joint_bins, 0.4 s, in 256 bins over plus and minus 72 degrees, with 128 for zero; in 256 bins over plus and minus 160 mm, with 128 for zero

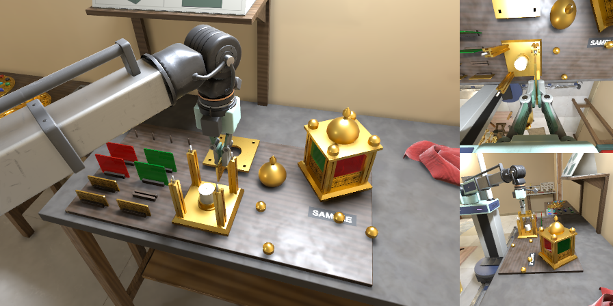R joints -56 96 122 130 0 -96 -34, 441 590 202, 0 0 -100, 100 0 0, 2. Torso joints 662. Camera 628 131 659, -26 70 -67, 95 30 -6

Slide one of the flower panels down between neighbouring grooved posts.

128 123 127 127 128 133 128 0 128
